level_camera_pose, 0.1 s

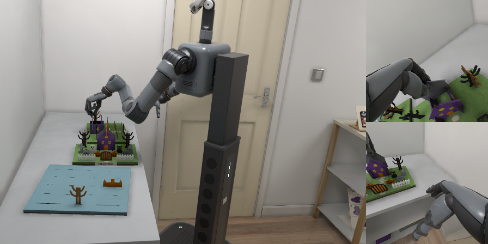R -139 686 2140, -19 85 -50, -86 10 50, 96, tips 17 -13 122, 29 106 123, 6 107 125, -18 107 121. L -442 637 1925, -9 100 -1, 97 9 23, 0, tips 17 -40 123, 24 -53 125, 6 -53 124, -14 -43 56. Base. Camera 764, 3 32 95, 100 -9 0
R465672785481585450414510550096t500500500i500500500m500500500r500500500 L390659731491600499597509523000t500500500i500500500m500500500r500500500 B500500500

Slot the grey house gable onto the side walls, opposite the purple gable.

R465672785481585451414510550096 L390661731492600499597508523000t506474488i499516493m500510495
